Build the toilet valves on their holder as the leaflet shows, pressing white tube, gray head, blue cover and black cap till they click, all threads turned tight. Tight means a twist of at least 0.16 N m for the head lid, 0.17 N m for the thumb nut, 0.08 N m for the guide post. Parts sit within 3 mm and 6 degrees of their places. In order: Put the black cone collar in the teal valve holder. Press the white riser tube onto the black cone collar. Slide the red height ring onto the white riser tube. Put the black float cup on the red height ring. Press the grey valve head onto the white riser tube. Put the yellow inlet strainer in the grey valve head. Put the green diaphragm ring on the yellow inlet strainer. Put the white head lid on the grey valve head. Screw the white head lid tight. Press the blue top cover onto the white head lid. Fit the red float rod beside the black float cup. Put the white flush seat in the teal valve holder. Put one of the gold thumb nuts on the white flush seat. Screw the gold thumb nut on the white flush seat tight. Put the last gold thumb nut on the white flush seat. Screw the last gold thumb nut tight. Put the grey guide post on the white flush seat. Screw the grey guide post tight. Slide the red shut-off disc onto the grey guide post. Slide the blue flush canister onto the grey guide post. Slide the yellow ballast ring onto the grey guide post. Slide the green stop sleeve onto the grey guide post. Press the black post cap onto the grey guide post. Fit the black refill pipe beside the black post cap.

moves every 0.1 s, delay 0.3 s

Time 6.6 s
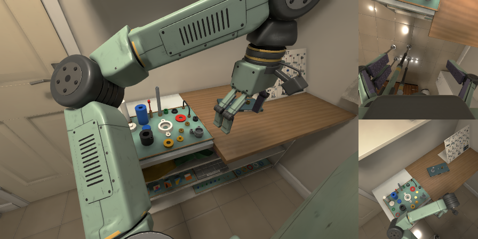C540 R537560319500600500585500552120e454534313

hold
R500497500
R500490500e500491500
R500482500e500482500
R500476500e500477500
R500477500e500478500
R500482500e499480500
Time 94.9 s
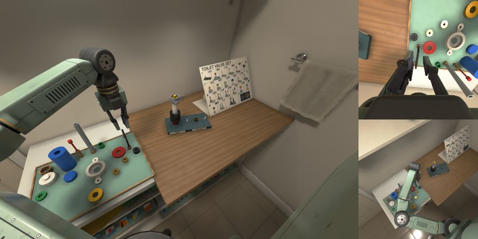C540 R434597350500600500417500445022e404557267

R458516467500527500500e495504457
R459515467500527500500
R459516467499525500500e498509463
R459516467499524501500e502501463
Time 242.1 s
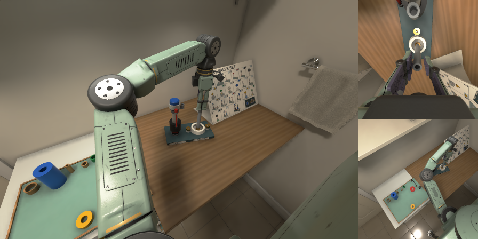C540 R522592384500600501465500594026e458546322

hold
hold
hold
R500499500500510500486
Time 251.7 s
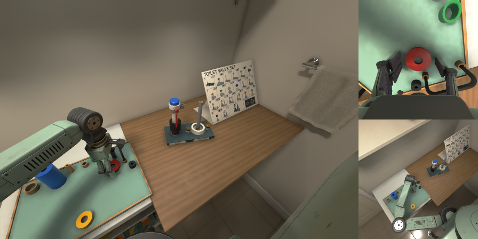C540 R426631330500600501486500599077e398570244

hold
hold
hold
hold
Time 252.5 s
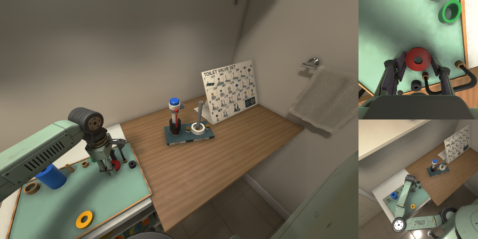C540 R426631330500600500486499599058e398570244

R500462500
R501457500
R503460501
R510465506
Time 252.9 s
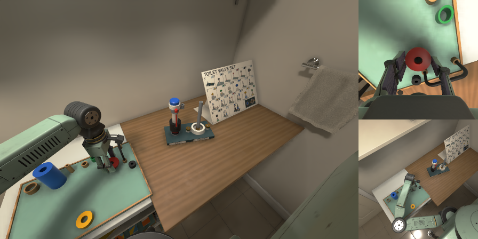C540 R427621330499600501486499599058e399565244

R522467513
R532469519
R538471522
R540473523500500499500
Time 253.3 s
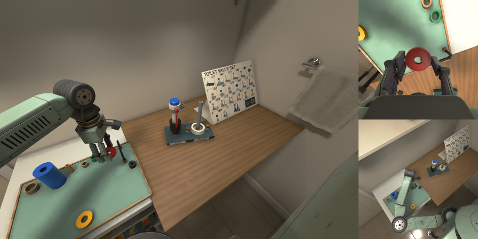C540 R431605333500600501486499599058e401557248

R541474523
R541475523
R541475523
R541475523
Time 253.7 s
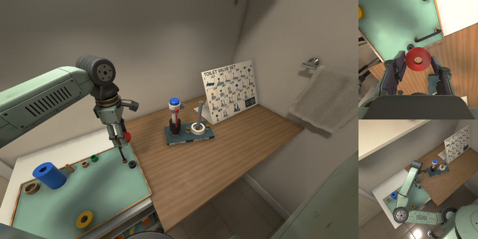C540 R447594342500600500486500599058e406548263

R541475523e520493540
R540475523e522496541
R540475524
R542476524
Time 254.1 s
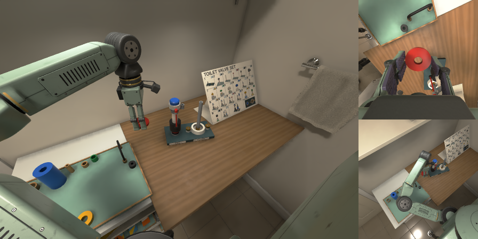C540 R465583352500600500486500599058e415542279

R544479524
R545483526e535496537
R545488526e536505541
R546495527
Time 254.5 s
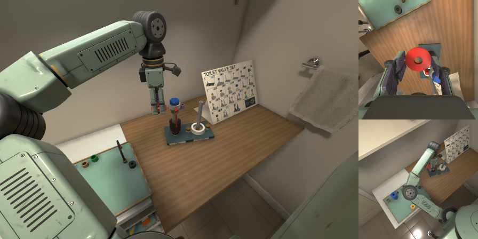C540 R482573362500600500486500599058e428537294

R546501526
R547506526
R546510526
R543514525
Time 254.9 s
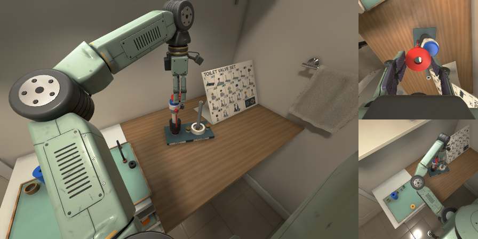C540 R501570373500600499486501599058e444538310

R537517522
R526519515
R512519508
R503515503
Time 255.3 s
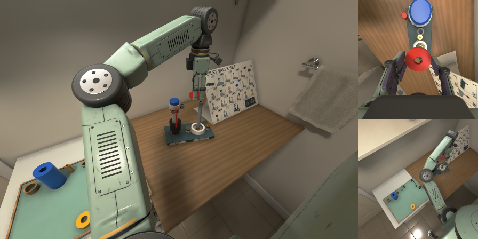C540 R519575383500600500486500599058e460541320

hold
R500502500
hold
hold
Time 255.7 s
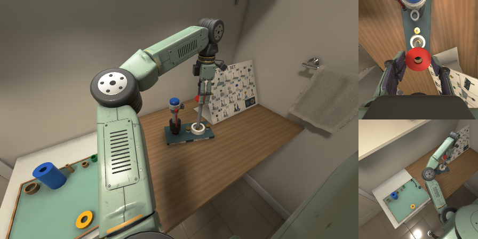C540 R522581385500600500486500599058e462544322

R499503499
R499506498
R500509499
R500509500
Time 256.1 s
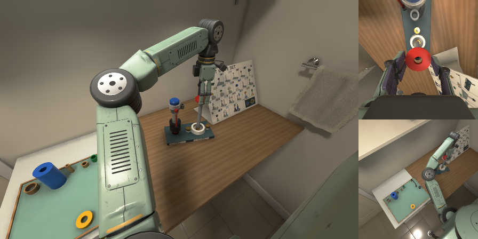C540 R522582384500600500486500599058e461544322

hold
hold
R500500500
hold
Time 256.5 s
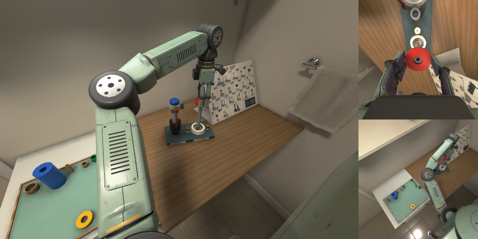C540 R522585384500600500486500599058e460545322

R500502500
R500508500
R499517500
R499523500
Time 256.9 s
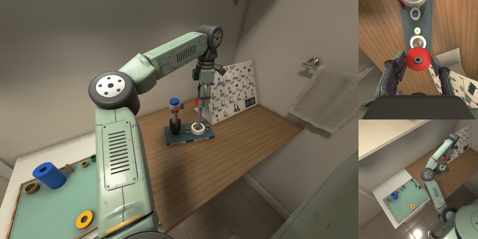C540 R522585384500600500486500599058e460545322

R500523500500500501500
R502516500499500507500
R502506500498500514500
R503500500497500518500
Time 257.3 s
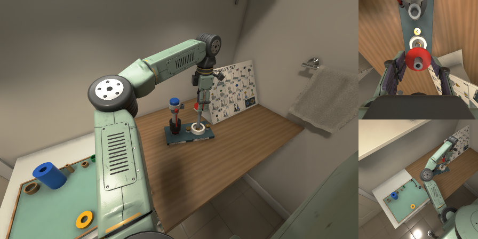C540 R522593384500600500486500599058e458549323

R503499500497500519500
R502500500498500518500
R502500500498500518500
R502500500498500518500
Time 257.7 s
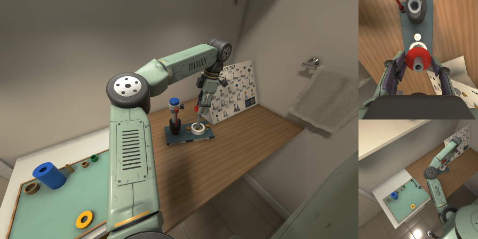C540 R523595384478597496486500599058e471547326

R502501500497500519500e540496500
R502501500497501519500e544489495
R502501500498500516500e540487491
R500500500500500504500
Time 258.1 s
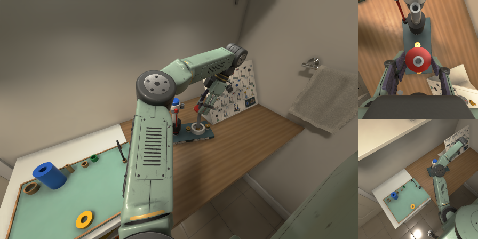C540 R524595384453588493486500599058e487546327

R499500500502500492500
R498504500502500490500
R499511500
R500522500
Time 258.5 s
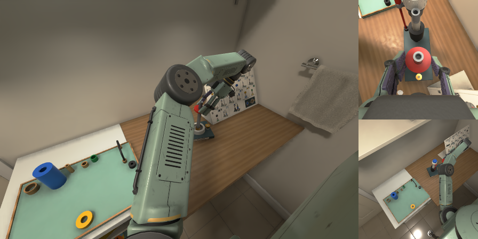C540 R524596384446584493486499599058e493542325

R500529500e499508504
R500532500
R500532500
R500532500
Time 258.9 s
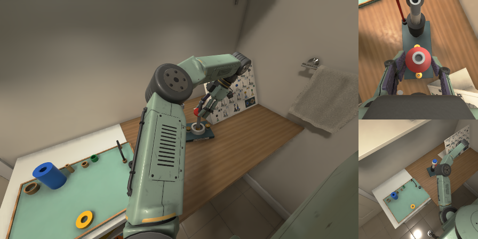C540 R524603384449586493486499599058e490543326

R500531500
R500524500
R500517500
R500508500
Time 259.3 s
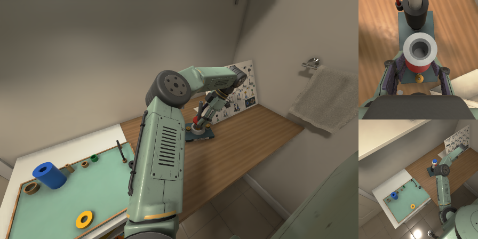C540 R524616384449586493486499599058e490548328

hold
hold
hold
R500500500
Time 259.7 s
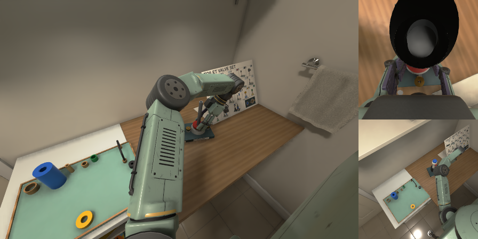C540 R524621384450586493486499599058e489550329

R500500500500500500513
hold
hold
hold
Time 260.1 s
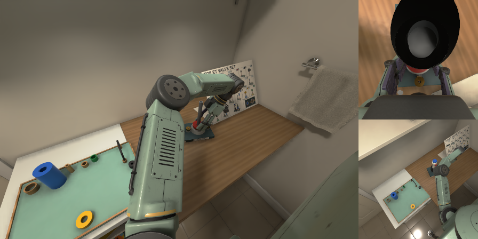C540 R524621384450586493486499599058e489550329

hold
hold
R500495500
R500487500499500500500
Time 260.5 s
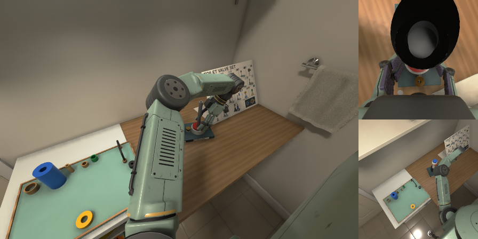C540 R524621384450586493486499599071e489550329

R500474500
R500462500
R500459500501500497500
R499465500502500492500
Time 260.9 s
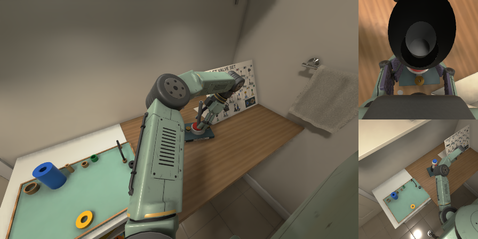C540 R524615384450586493486500599071e490548328

R497469500502500483500
R496467499503500473500e445491491
R496466499504500469500e435505493
R496469500504500472500e442514494
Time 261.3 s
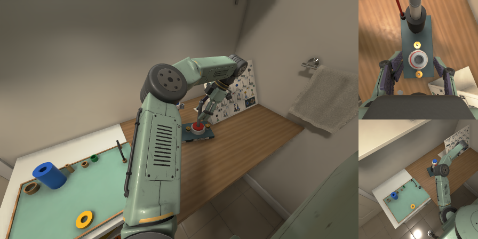C540 R524600384461592495486500599071e483540324

R496470500503500480500
R494466498501499490500
R486465493
R472470486500500499500
